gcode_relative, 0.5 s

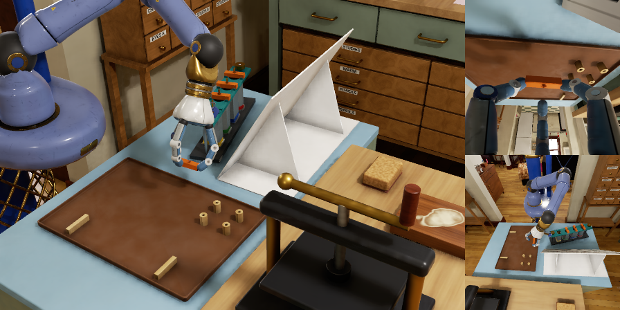R 542 38 901, 5 -49 -87, 90 -36 25, 48, tips 0 -37 146, 30 23 146, -19 11 142. Base. Camera 1264 -802 1660, -48 68 -56, 83 56 -3

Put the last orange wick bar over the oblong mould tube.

G91 G1 X-32.1 Y89.3 Z58.6 A-0.2 B0.3 C5.4 S40.1
M100 (thumb) 0.0 -5.3 1.3
M100 (index) 6.0 3.7 2.0
M100 (middle) -7.2 3.6 2.5
